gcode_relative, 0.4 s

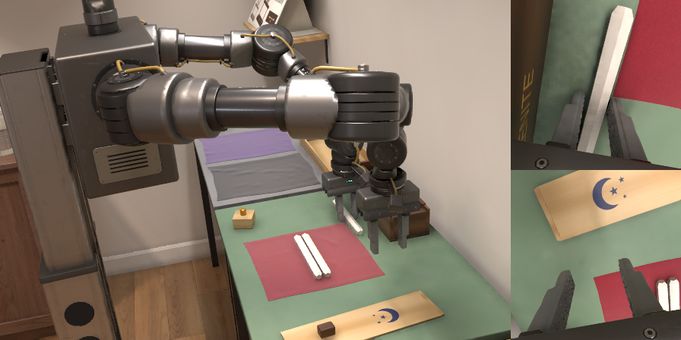R 502 -304 120, 0 0 -100, -100 6 0, 47. L 552 20 12, 0 0 -100, -100 4 0, 25. Base. Camera 41 -1227 749, 20 89 -40, 96 -27 -10

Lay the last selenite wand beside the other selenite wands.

T2 G91 G1 X0.1 Y-0.1 Z5.8 A0.0 B0.0 C0.0 S13.7
